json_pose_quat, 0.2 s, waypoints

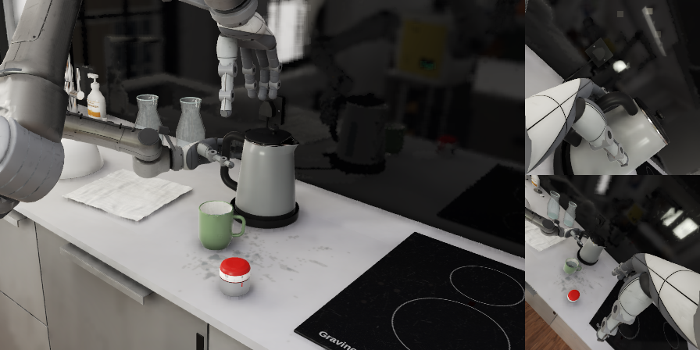R 332 -454 432, 0 0 -100, 100 0 0, 104, tips 9 -10 133, 25 112 135, 7 113 135, -11 113 131. L 776 -234 153, 6 -100 0, -100 -6 -1, 104, tips 9 10 133, 25 -113 135, 6 -113 135, -11 -113 131. Camera -430 -835 661, 84 37 -39, 42 -91 5
{"right": {"position": [0.332, -0.454, 0.432], "rotation": [0.002, -0.707, -0.707, 0.000], "gripper": 0.104, "thumb": [0.009, -0.010, 0.133], "index": [0.025, 0.112, 0.135], "middle": [0.007, 0.113, 0.135], "ring": [-0.011, 0.113, 0.131]}, "left": {"position": [0.776, -0.234, 0.153], "rotation": [0.484, 0.512, -0.486, 0.517], "gripper": 0.104, "thumb": [0.009, 0.010, 0.133], "index": [0.025, -0.113, 0.135], "middle": [0.006, -0.113, 0.135], "ring": [-0.011, -0.113, 0.131]}}

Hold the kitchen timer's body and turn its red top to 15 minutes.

{"right": {"position": [0.335, -0.457, 0.419], "rotation": [0.015, -0.714, -0.700, -0.021]}, "left": {"position": [0.774, -0.211, 0.153], "rotation": [0.484, 0.513, -0.485, 0.516], "index": [0.025, -0.112, 0.135]}}
